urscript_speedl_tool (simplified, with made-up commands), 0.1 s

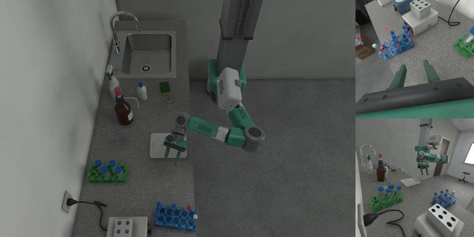R -37 1237 591, -27 68 -69, -93 0 37, 45. Base. Camera 2329, 0 82 57, 100 0 0

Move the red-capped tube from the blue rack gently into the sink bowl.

speedl(in_tool([0.072, -0.174, 0.140, 0.18, 0.02, -0.15]), a=5)
rq_move(151)
set_base([0.000, 0.000, 0.00])
